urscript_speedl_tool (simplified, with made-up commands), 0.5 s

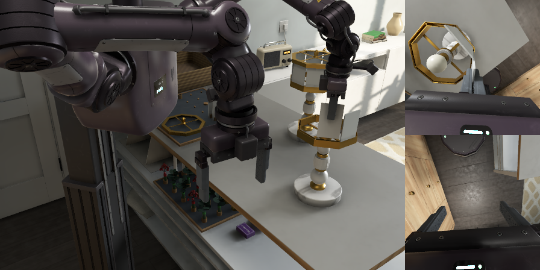R 53 433 606, 0 100 0, 88 0 47, 110. L 367 513 1057, 0 100 0, -25 0 -97, 2. Base. Camera 1594, 0 48 88, 100 1 0

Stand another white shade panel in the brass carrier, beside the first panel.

right: speedl(in_tool([0.000, 0.000, 0.000, 0.00, 0.00, 0.00]), a=5)
right: rq_move(0)
left: speedl(in_tool([0.000, -0.004, 0.000, 0.00, 0.00, 0.00]), a=5)
left: rq_move(255)
set_base([0.000, 0.000, 0.000])
